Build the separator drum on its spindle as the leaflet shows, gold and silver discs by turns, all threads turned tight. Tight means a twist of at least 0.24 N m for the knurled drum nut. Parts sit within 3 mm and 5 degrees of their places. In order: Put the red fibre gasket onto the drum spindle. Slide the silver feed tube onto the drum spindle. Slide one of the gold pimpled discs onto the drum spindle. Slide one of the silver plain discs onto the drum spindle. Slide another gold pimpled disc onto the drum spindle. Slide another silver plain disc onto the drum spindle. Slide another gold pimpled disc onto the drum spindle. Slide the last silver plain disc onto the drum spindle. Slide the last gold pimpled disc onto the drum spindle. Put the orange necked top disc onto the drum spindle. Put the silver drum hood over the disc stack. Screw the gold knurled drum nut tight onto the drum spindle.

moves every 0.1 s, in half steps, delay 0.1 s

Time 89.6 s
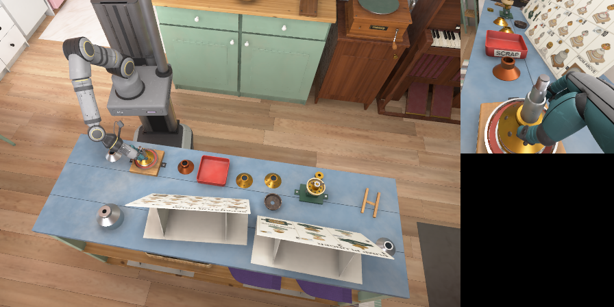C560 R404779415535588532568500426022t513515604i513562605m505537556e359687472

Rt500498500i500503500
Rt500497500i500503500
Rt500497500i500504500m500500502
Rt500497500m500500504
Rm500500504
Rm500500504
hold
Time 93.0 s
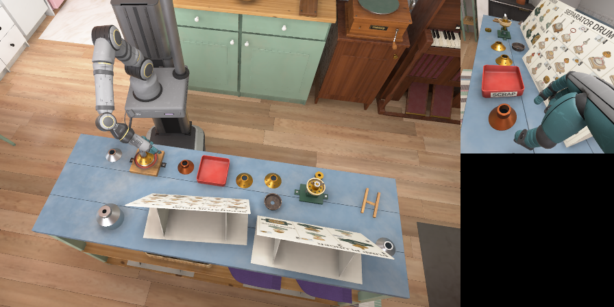C560 R426755409535588532567500426030t512510604i513568605m505536562e387680479

B509560498
B509563498
B510567498
B511570498
B511573498
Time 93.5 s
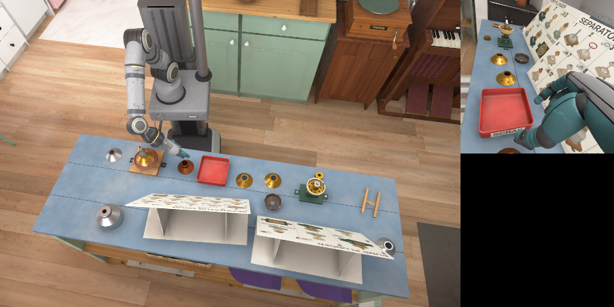C560 R456755404535588531567500426030t512510604i513568605m505536562e416680475

B511575498
B511576498
B512578498
B512579498
B512581498
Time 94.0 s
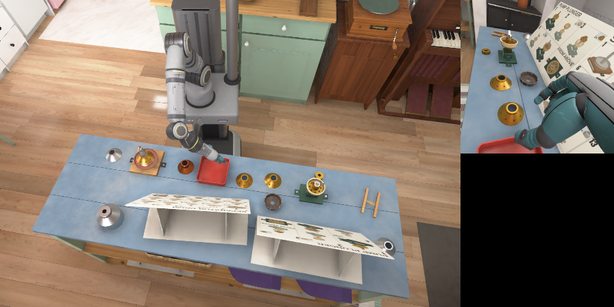C560 R493755398535588531566500425030t512510604i513568605m505536562e453680469

B512581498
B512581497
B512580497
B512579498
B512577498
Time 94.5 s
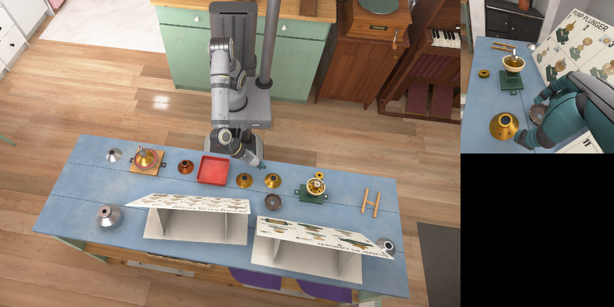C560 R536755390536588531566500425030t512510604i513568605m505536562e501680461

B512576498
B511574498
B511571498
B510567498
B510564498
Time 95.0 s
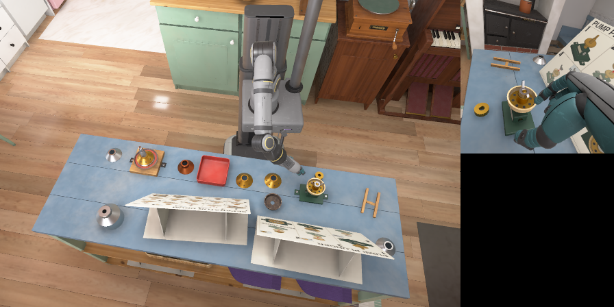C560 R571755384536588531565500424030t512510604i513568605m505536562e536680455

B509561498
B509557498
B508553499
B507548499
B506543499
